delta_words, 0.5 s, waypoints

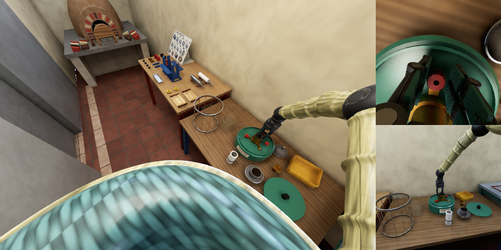R 582 803 527, 0 100 0, 46 0 -89, 33. Base. Camera 1620, 0 80 61, 100 0 0

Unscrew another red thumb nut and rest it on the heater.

R left 6 near 3 cw 60
